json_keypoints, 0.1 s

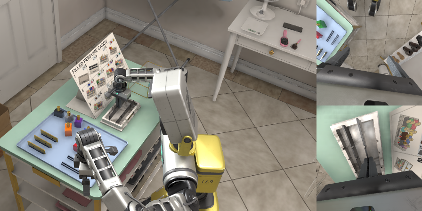R 284 -531 826, -1 -3 -100, 88 -47 0, 3. L 380 136 1107, 0 0 -100, 0 100 0, 110. Base. Camera 297 901 2207, -11 -72 -69, -99 4 12
{"right": {"points": [285.0, -527.8, 946.1, 273.5, -525.8, 826.1, 293.9, -536.7, 826.2]}, "left": {"points": [380.2, 135.8, 1227.3, 380.1, 200.8, 1107.3, 380.2, 70.8, 1107.4]}, "base": [0.0, 0.0, 0.000]}

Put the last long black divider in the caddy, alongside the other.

{"right": {"points": [285.1, -528.2, 946.0, 274.9, -527.0, 826.0, 292.6, -536.3, 826.1]}, "base": [-0.1, 0.0, 0.000]}
